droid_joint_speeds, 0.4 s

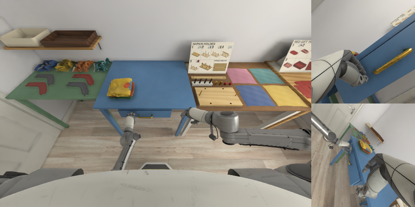R joints 28 77 -80 134 -12 -27 58, 426 -199 913, 25 9 -96, 55 81 22, 34, tips 13 16 134, 17 85 135, 7 47 80, -11 43 71. L joints -9 -2 -14 82 41 17 -42, 569 187 705, 76 0 -65, -65 0 -76, 0, tips 17 -41 134, 17 -61 136, 7 -47 80, -11 -43 71. Torso joints 811. Base. Head 0 54. Camera 125 -2 1500, 59 0 -81, 0 -100 0

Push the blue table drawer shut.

[0.00, 0.00, 0.00, 0.01, 0.00, 0.00, 0.00, 0.67, 0.000, 0.000, 0.000, 0.000, 0.000, 0.000, 0.000, 0.000, 0.000, 0.000, 0.000, 0.000, 0.04, 0.03, -0.02, 0.00, 0.15, 0.00, -0.11, 0.95, 0.000, 0.000, 0.000, -0.001, 0.003, 0.000, 0.000, 0.000, 0.000, 0.000, 0.000, 0.000, -0.001, 0.000, 0.000, 0.000, 0.00, 0.00]
